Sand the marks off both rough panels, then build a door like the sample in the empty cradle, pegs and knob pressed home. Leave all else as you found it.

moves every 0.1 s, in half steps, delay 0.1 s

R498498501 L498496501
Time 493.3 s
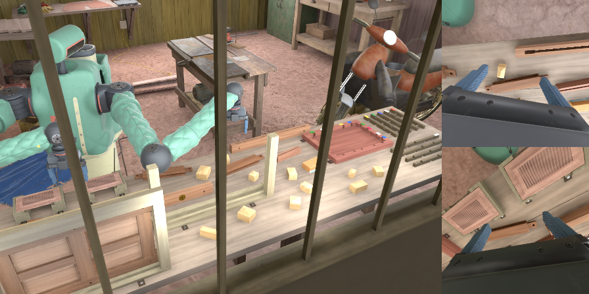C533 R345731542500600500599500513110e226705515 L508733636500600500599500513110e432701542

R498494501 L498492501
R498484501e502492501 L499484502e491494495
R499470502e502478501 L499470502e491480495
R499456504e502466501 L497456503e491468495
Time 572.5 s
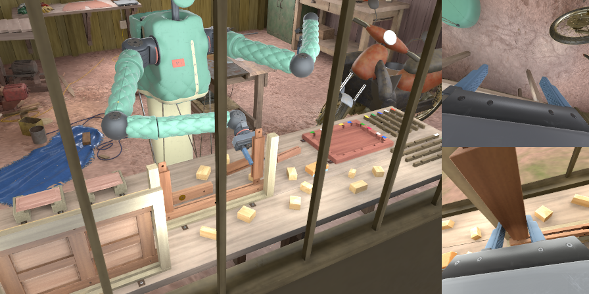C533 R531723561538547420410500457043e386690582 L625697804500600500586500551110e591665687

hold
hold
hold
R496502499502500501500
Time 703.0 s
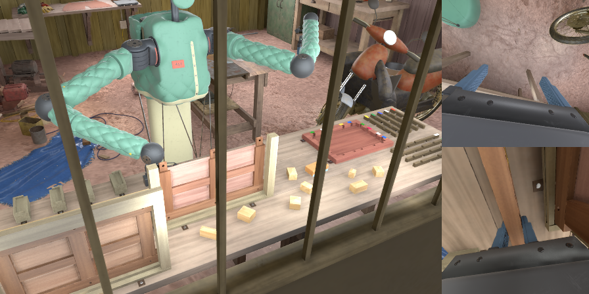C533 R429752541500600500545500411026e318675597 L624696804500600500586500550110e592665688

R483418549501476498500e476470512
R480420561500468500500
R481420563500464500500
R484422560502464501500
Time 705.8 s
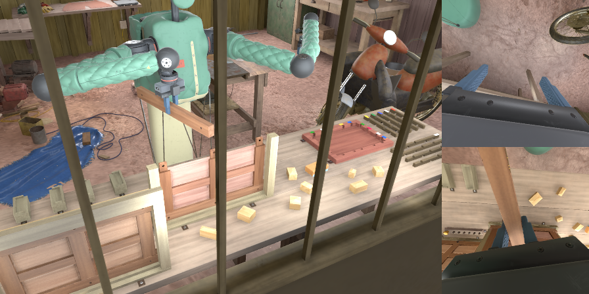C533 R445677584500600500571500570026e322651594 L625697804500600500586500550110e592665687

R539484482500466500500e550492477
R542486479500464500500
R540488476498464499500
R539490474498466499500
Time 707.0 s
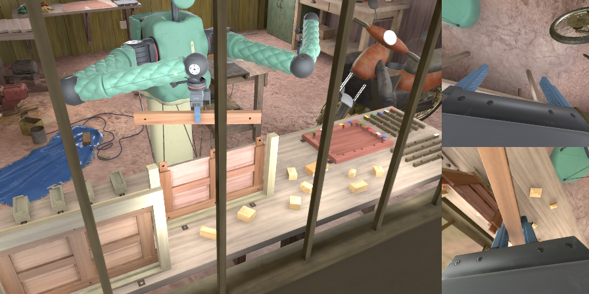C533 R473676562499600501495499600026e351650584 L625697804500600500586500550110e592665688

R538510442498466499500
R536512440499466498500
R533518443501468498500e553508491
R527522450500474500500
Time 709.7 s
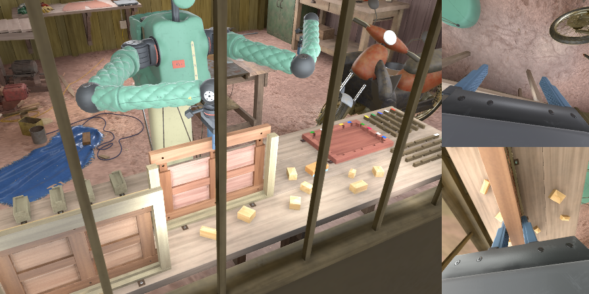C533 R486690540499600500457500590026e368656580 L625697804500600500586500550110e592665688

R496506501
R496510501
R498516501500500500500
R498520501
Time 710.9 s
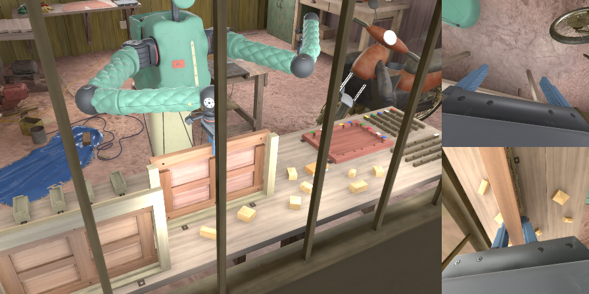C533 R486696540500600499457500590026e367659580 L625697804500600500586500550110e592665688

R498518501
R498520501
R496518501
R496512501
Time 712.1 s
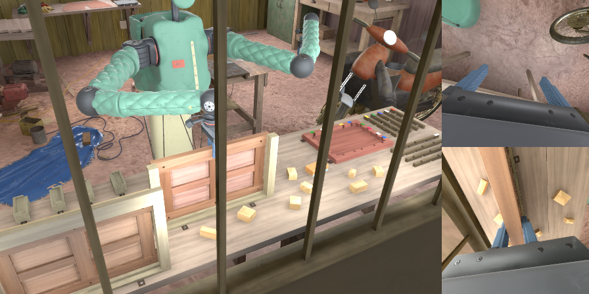C533 R487699539500600500457500590026e367661580 L625697804500600500586500550110e592666687

hold
hold
hold
R498496501
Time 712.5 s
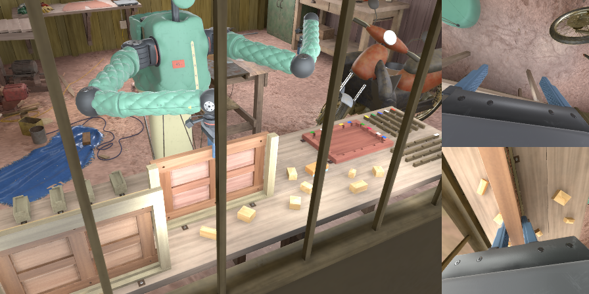C533 R486699540500600500457500590026e367661580 L625697804500600500586500550110e592665688

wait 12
R498498501500500500514
hold
hold
hold
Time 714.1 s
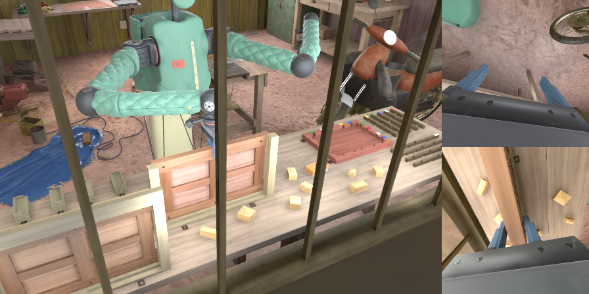C533 R486699540500600500457500590040e367661580 L625697804500600500586500550110e592665688

hold
hold
R496484501
R495470503
R487450502501500498500
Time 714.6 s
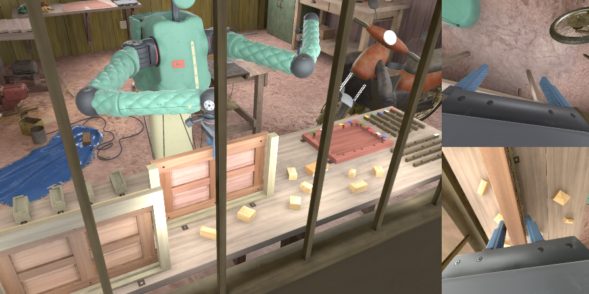C533 R486698540500600500457500590040e367660580 L625697804500600500586500550110e592665688

R474436503501500496488
R446440505502500492500
R422460508505500489500e434500512
R403480511508502486500e413510518
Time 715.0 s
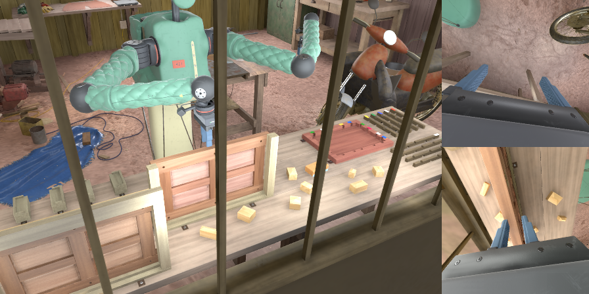C533 R479686541504600501457501590028e361657581 L625697804500600500586500550110e592665688

R397500516508500486500e403520526
R398522514506500485500e404528530
R405532512506500485500
R408546508508500488500
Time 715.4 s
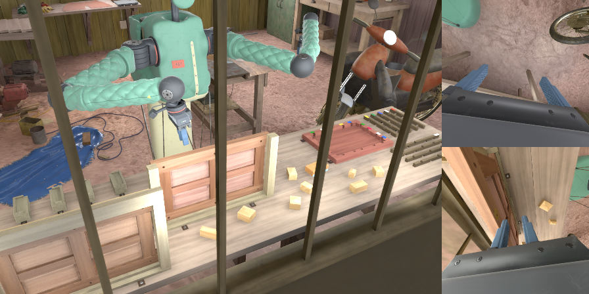C533 R457688543515599506457501590028e338660587 L624697804500600500586500551110e592665688

R413556504508500488500
R420564495506500487500
R425568486506500487500
R431574478506500487500e454526530
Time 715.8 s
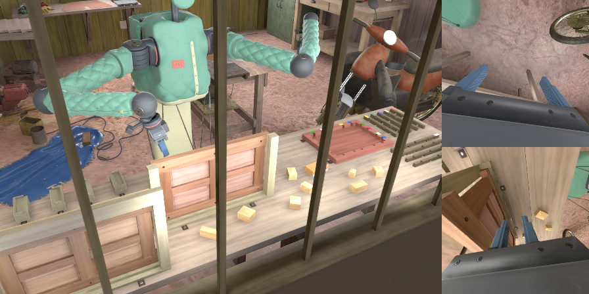C533 R439701543524596511457501590028e318667596 L624697804500600500586500550110e592666688

R443572469505500489500e469520522
R450574458505500489500
R456574450505500489500
R464574439505500491500
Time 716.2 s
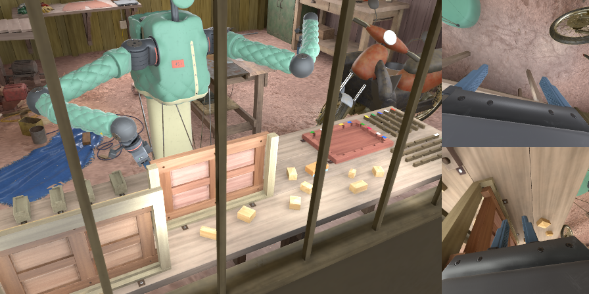C533 R426718534533593515457500590028e308671603 L624696804500600500586500551110e592665687

R470570431505500491500
R478562427503500490500
R482558420502502492500e553526470
R491552416502500492500
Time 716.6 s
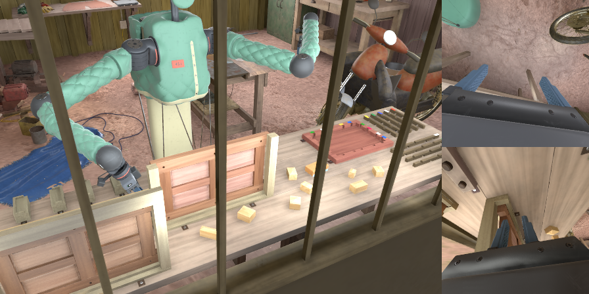C533 R420734518539590519457500590028e311678602 L624696804500600500586500550110e592665687

R495548411502500492500
R500544415502500494500
R501538417501502496500
R504526438501502496500
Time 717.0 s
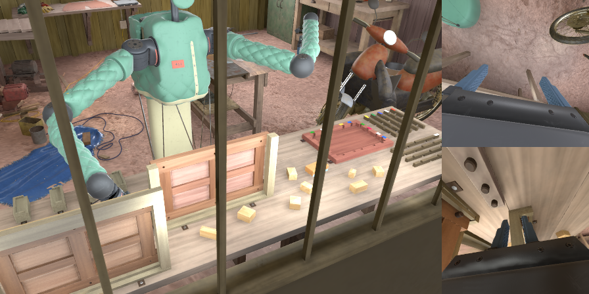C533 R419745499544587521457500590028e324683595 L624696804500600500586500550110e592666688

R503514461
R503502484498500499500
hold
hold
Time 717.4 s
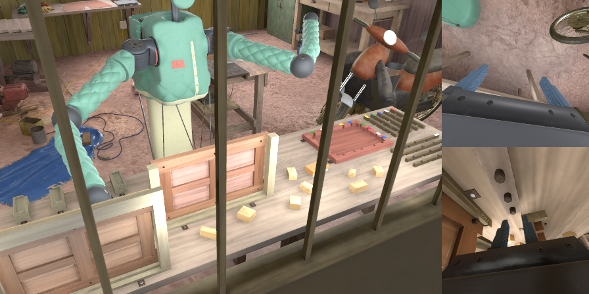C533 R419749491546586522457500590028e334687591 L624696804500600500586500550110e592665688

hold
hold
hold
R503496503
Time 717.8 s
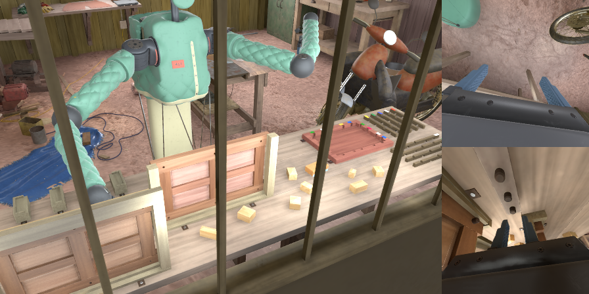C533 R419748491545586521457500590028e334687591 L624696804500600500586500551110e592665688

R503494503
hold
hold
hold
R501504502
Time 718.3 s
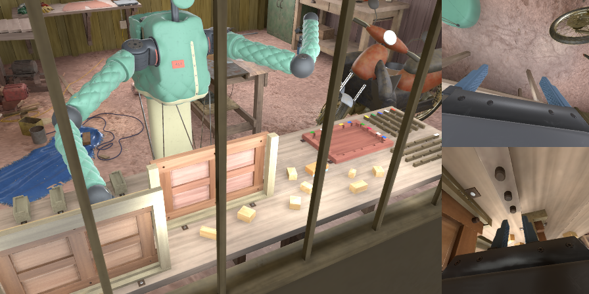C533 R420748491545586521457500590028e334686591 L624696804500600500586500550110e592665688

R501512502
R501522502e528510491
R501526502
R501520502
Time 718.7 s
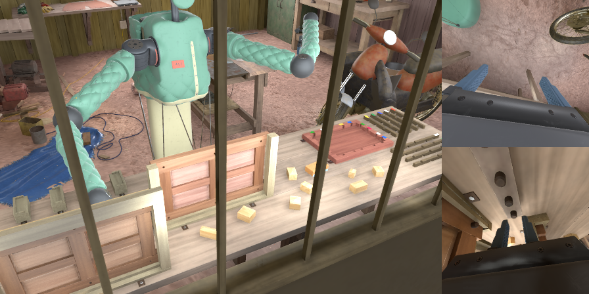C533 R420753491545586522457500590028e335687591 L624696804500600500586500550110e592665688

R499512502
hold
hold
R501496502500500500472
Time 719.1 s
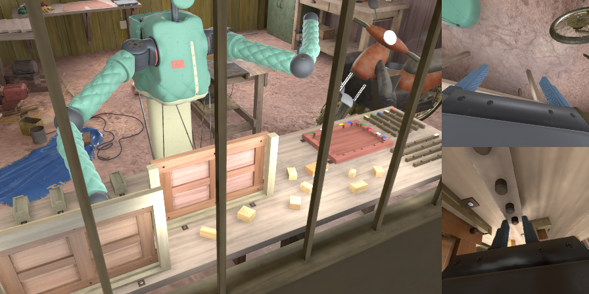C533 R420755491545586521457500590028e336689591 L624696804500600500586500550110e592665688

R501496502
hold
hold
hold
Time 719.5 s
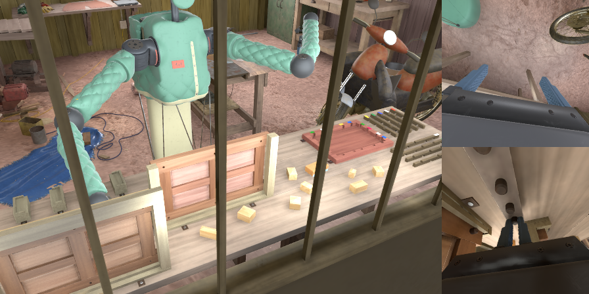C533 R420755491545586522457500590012e336689591 L624696804500600500586500550110e592665688

hold
R501488504
R501478504
R499462502
R499452504
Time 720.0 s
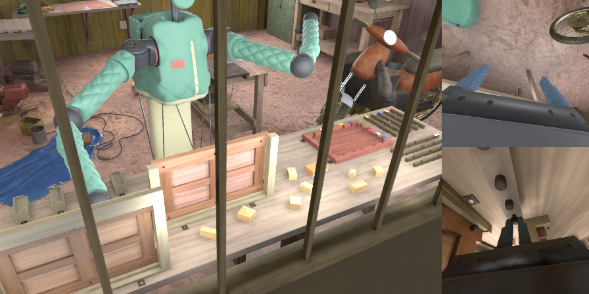C533 R420753491545586522457500590012e336688591 L624696804500600500586500550110e592665688

R500446508498498501500
R498452514495496503500
R495464530488490505500e479482508
R494480548482486505500e460484515
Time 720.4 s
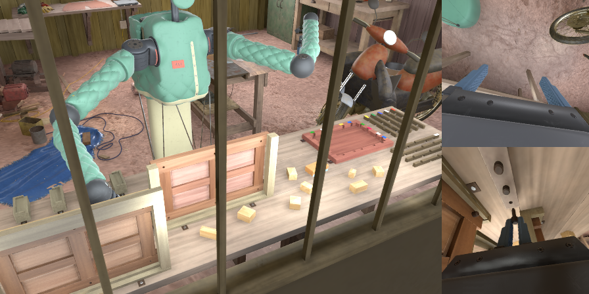C533 R419743493544588520455502589012e332685592 L624696804500600500586500550110e592665688

R494488563477482508500
R499496573474480509500
R508498578472478510500
R517498576472478510500
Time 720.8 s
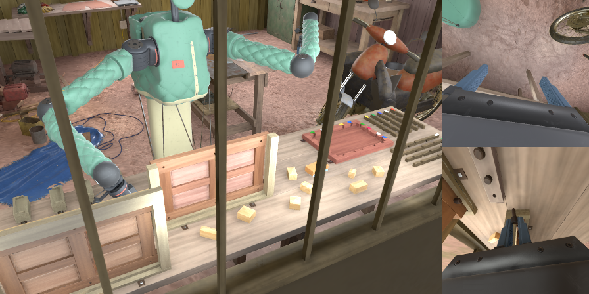C533 R419742506536593509443514581012e318680598 L624696804500600500586500551110e592665688

R527498579470478510500
R531498578472478510500
R538498578472478510500e490492505
R545498580472476510500
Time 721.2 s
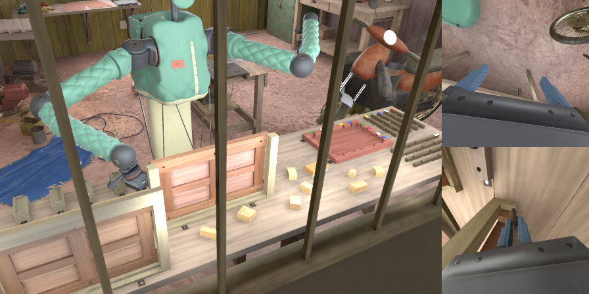C533 R425742523528596493429526566012e309678603 L624696804500600500586500551110e592666688

R551496575472478510500
R560498574472478510500
R567498576472478510500
R570498575472478510500
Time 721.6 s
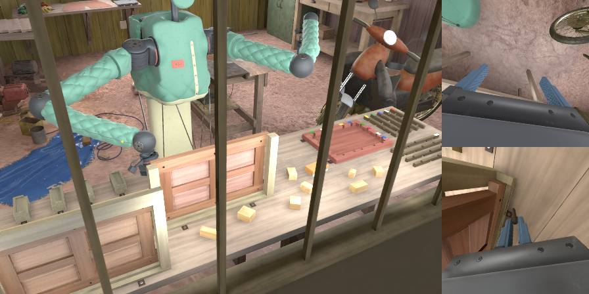C533 R436742539523594476417532546012e308678604 L624696804500600500586500550110e592666687

R573498571470478510500e545516474
R576498566471478508500e557516469
R581500565472478510500e565520465
R586502563472478510500e578528462
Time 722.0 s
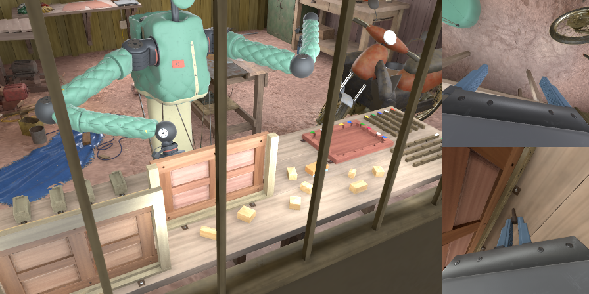C533 R452743554522589460409533524012e315680600 L624697804500600500586500550110e592666687

R589504559470478510500e588528461
R590502556470478510500
R592502550472478510500
R597506547472478510500
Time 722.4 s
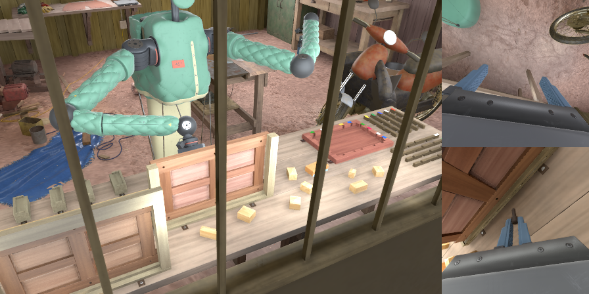C533 R472744566523580445404528502012e331685592 L625697804500600500586500550110e592666687

R596506541470480510500
R598508537470478510500e610522474
R597508533471478508500e611514478
R596508526472478509500e606518485
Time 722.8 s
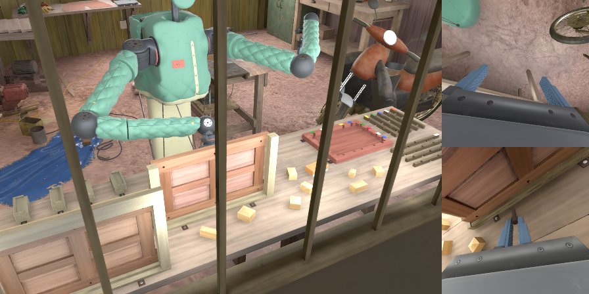C533 R494746575527568432404519481012e354690586 L625697804500600500586500550110e592666687

R596510520472478510500e607518490
R594514513472480510500e602514493
R586518505475480507500e592512498
R570522496479484506500
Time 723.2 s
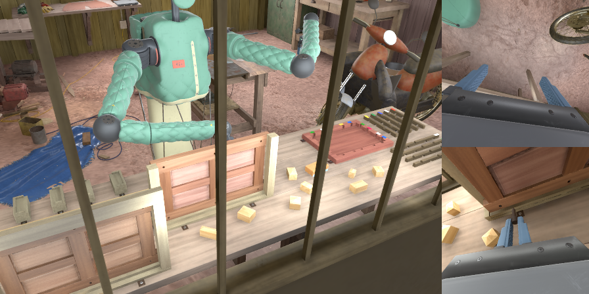C533 R515749578533556424407505463012e376693583 L625697804500600500586500550110e592665688

R545526488486490504500
R522528483
R508522486
R503514490
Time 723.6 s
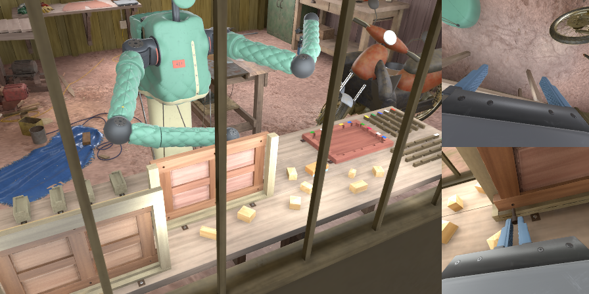C533 R524756575536550422409500458012e387695584 L625697804500600500586500550110e592665687

R502504494
hold
R498496501
hold
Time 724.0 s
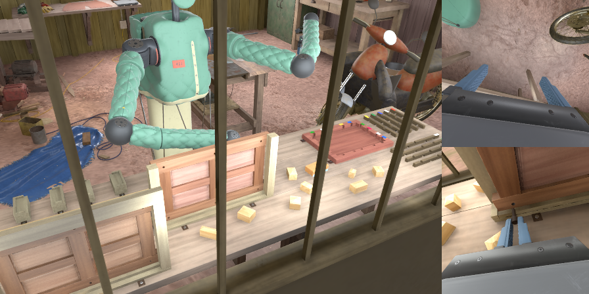C533 R525757574537550422410500457012e388697584 L625697804500600500586500550110e592665688

hold
hold
R496498499
R494498498
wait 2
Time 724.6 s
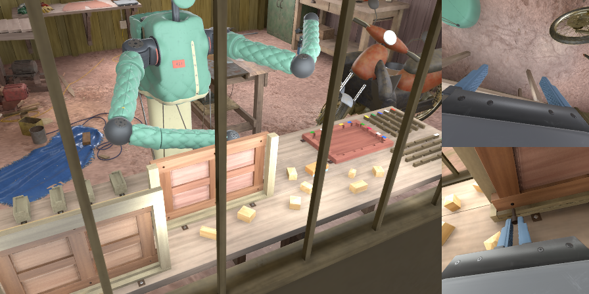C533 R525757574537550422409500458012e387697584 L625697804500600500586500550110e592665687

hold
R501496496502498501500
R505496489504498501500
R511496478504500501500
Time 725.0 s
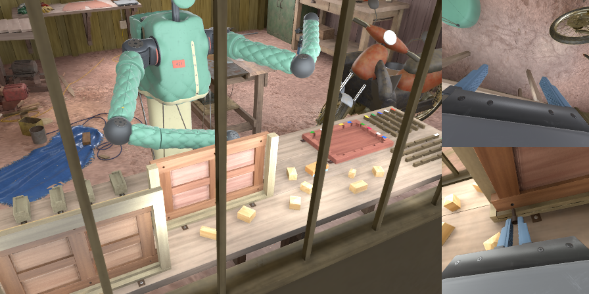C533 R525757573537551423410500457012e387696584 L625697804500600500586500550110e592665687

R513496470
R509496478
R500498492
hold
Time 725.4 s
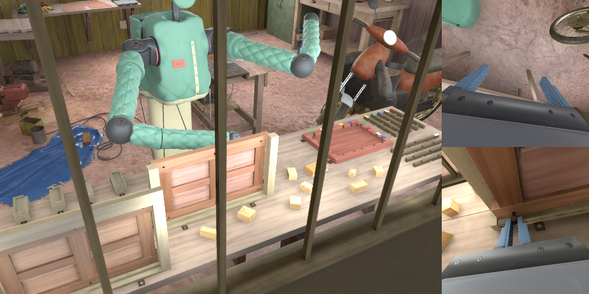C533 R528757568537552423410500457012e388695584 L625697804500600500586500550110e592665687

hold
R492498512
R488498519
R491496516
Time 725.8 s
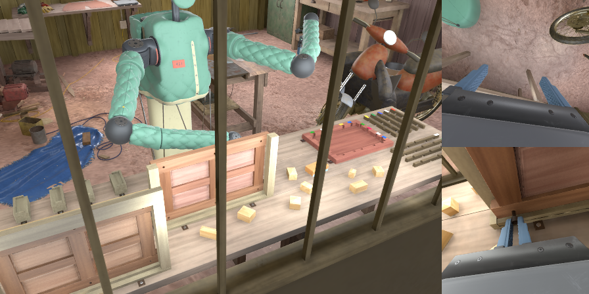C533 R527757570537552423410500457012e388695584 L625697804500600500586500550110e592665687

R496496505
R503498488
R509498478
R507496483
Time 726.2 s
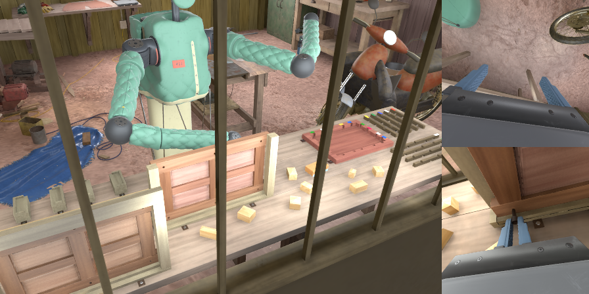C533 R527757569537552423410500457012e388696584 L625697804500600500586500550110e592665687

hold
R500496492
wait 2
R501496490
R501496490498500499514
R501496488
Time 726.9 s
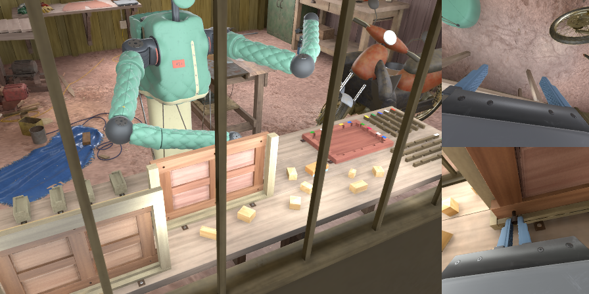C533 R528757569537553424410500457012e388696584 L625697804500600500586500550110e592665687

hold
hold
R496498505
R484498527e500502500
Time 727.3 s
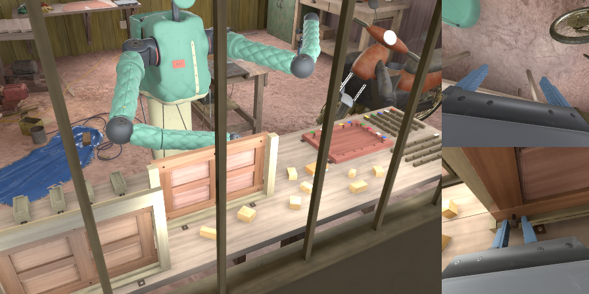C533 R528757567537553423410500457026e389695584 L625697804500600500586500550110e592665687

R474498540
R479498529
R491498510
hold
